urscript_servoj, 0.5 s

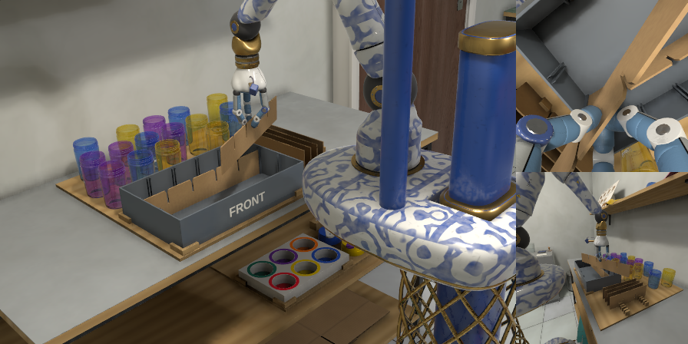R joints -17 21 -14 116 8 44 -27, 456 41 189, -1 2 -100, 90 43 0, 0, tips 0 -8 146, 5 5 145, -6 5 145. Torso joints 588. Base. Camera -712 1104 803, 66 -61 -43, -70 -72 -5
servoj([-0.2944, 0.3636, -0.2364, 2.0324, 0.1468, 0.7643, -0.4742])
rq_move(255)
set_thumb([0.000, -0.008, 0.146])
set_index([0.005, 0.005, 0.145])
set_middle([-0.006, 0.005, 0.145])
set_torso([0.588])
set_base([0.000, 0.000, 0.0000])

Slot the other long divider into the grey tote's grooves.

servoj([-0.5683, 0.3530, -0.2636, 2.0638, 0.1783, 0.7332, 0.1677])
rq_move(223)
set_thumb([0.000, 0.012, 0.133])
set_index([-0.017, -0.010, 0.127])
set_middle([0.017, -0.009, 0.127])
set_base([0.000, 0.000, 0.0001])
